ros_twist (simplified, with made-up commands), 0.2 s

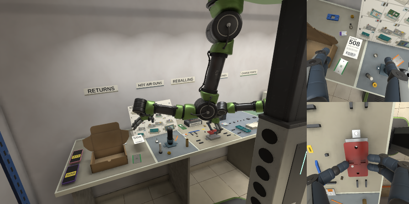R 369 12 837, 1 -3 -100, -99 -12 0, 38, tips 0 -27 129, 12 28 131, -12 27 131. L 368 572 1003, 57 17 -80, 29 -96 1, 126, tips 0 75 145, 12 -74 147, -12 -74 147. Base. Camera -504 688 1411, 94 -21 -28, -24 -97 -7

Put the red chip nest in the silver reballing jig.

right_twist: {linear: {x: 0.000, y: 0.001, z: -0.021}, angular: {x: 0.00, y: 0.00, z: 0.00}}
right_gripper: {position: 0.023}
right_thumb: {thumb_x: 0.000, thumb_y: 0.000, thumb_z: 0.000}
right_index: {index_x: 0.000, index_y: 0.000, index_z: 0.000}
right_middle: {middle_x: 0.000, middle_y: 0.000, middle_z: 0.000}
left_twist: {linear: {x: 0.000, y: 0.000, z: 0.000}, angular: {x: 0.00, y: 0.00, z: 0.00}}
left_gripper: {position: 0.126}
left_thumb: {thumb_x: 0.000, thumb_y: 0.000, thumb_z: 0.000}
left_index: {index_x: 0.000, index_y: 0.000, index_z: 0.000}
left_middle: {middle_x: 0.000, middle_y: 0.000, middle_z: 0.000}
cmd_vel: {linear: {x: 0.000, y: 0.000}, angular: {z: 0.00}}
